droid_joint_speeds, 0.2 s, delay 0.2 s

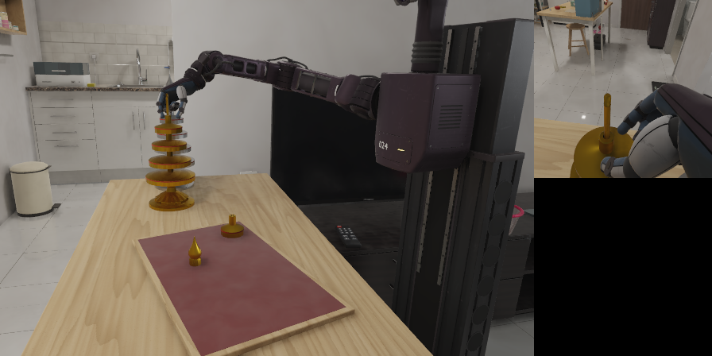R joints 118 71 -110 86 -82 48 -130, 579 -346 246, 23 53 -82, 92 -40 0, 17, tips 12 19 104, 13 60 105, 5 36 63, -8 34 55, -18 33 50. Torso joints 526. Base. Camera 764 722 372, -39 -88 -27, -92 40 2

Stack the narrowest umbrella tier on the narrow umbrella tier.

[0.12, 0.28, 0.05, 0.63, -0.33, 0.14, 0.46, 0.79, 0.000, 0.000, 0.000, 0.000, 0.000, 0.000, 0.000, 0.000, 0.000, 0.000, 0.000, 0.000, 0.000, 0.000, 0.000, 0.000, 0.000, 0.000, 0.00]
